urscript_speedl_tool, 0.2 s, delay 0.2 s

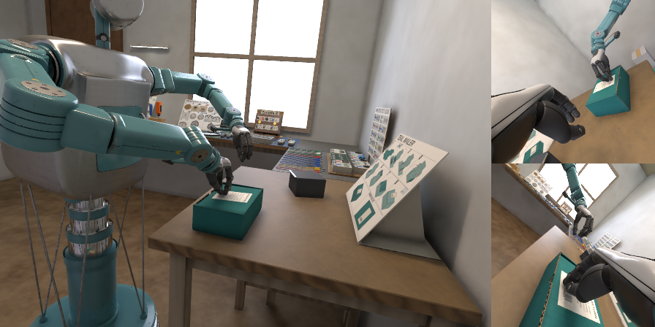R -48 270 764, 14 95 28, 42 -31 85, 0, tips 14 45 121, 23 51 126, 3 50 125. L 11 218 1001, 19 89 -43, -36 47 81, 17, tips 15 -31 125, 21 -62 125, 4 -63 125. Base. Camera 1152, 2 23 97, 100 -8 0

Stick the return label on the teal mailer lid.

speedl(in_tool([0.001, 0.025, -0.102, 0.00, 0.00, 0.00]), a=5) # right
rq_move(206) # right
set_thumb([-0.007, -0.105, 0.014]) # right
set_index([0.013, 0.090, 0.016]) # right
set_middle([-0.009, 0.079, 0.010]) # right
speedl(in_tool([0.000, 0.000, 0.000, 0.00, 0.00, 0.00]), a=5) # left
rq_move(162) # left
set_thumb([0.000, 0.055, 0.000]) # left
set_index([0.000, -0.055, 0.000]) # left
set_middle([0.000, -0.055, 0.006]) # left
set_base([0.000, 0.000, 0.00])
